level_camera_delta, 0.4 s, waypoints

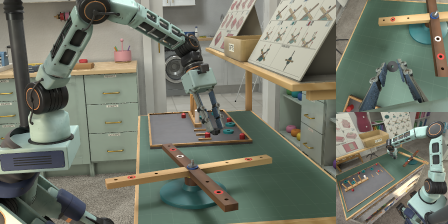R 136 330 1241, 27 87 -42, -84 1 -54, 33. Base. Camera 1204, -1 22 97, 100 4 0

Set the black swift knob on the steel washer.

R452480366499500500488 B500500500
